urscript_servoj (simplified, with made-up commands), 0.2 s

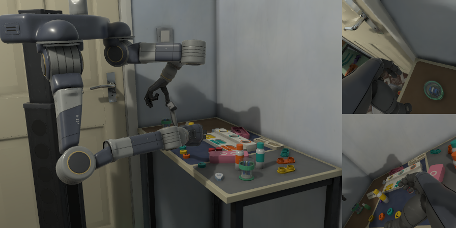R joints 47 29 -93 92 -82 37 -172, 363 128 125, -48 84 -27, 87 50 0, 85, tips 15 -3 124, 21 96 125, 4 97 125, -12 97 121, -27 94 107. L joints 2 89 102 111 63 66 -103, 145 494 144, 6 6 -100, 100 0 6, 67, tips 15 -6 124, 24 -87 126, 7 -88 125, -10 -40 66, -21 -39 59. Torso joints 572. Base. Camera 662 -1127 495, -26 94 -23, 96 26 -4
right: servoj([0.8223, 0.5037, -1.6299, 1.6031, -1.4391, 0.6427, -3.0072])
right: rq_move(30)
right: set_thumb([0.015, -0.003, 0.124])
right: set_index([0.021, 0.096, 0.125])
right: set_middle([0.004, 0.097, 0.125])
right: set_ring([-0.012, 0.097, 0.121])
right: set_little([-0.027, 0.094, 0.107])
left: servoj([0.0427, 1.5461, 1.7732, 1.9318, 1.1066, 1.1457, -1.7895])
left: rq_move(78)
left: set_thumb([0.015, -0.006, 0.124])
left: set_index([0.024, -0.087, 0.126])
left: set_middle([0.007, -0.088, 0.125])
left: set_ring([-0.010, -0.040, 0.066])
left: set_little([-0.021, -0.039, 0.059])
set_torso([0.572])
set_base([0.000, 0.000, 0.0000])

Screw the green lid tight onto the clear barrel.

halt
